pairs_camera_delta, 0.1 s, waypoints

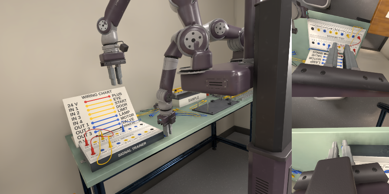R 121 196 853, 14 91 39, -72 36 -59, 14. L -127 -65 673, 13 97 23, -81 23 -54, 18. Base. Camera 1240, -12 -97 -22

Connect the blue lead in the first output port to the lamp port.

R: position x=+1 y=+5 z=+1 rotation rx=+0.4 ry=+0.2 rz=+0.5 | L: position x=+0 y=+0 z=+0 rotation rx=+0.2 ry=+0.2 rz=+0.2 grip=+1 | base forward=+0 left=+0 turn_left=+0.0
